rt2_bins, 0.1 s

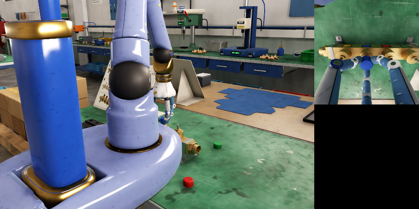R 342 147 129, -1 0 -100, 50 87 0, 24, tips 0 -20 145, 16 10 146, -18 11 145. Base. Camera -403 -548 506, 68 67 -30, 69 -72 -3

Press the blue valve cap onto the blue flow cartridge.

0 128 128 127 128 128 128 238 128 128 128 128 128 128 128 128 128 128 128 128
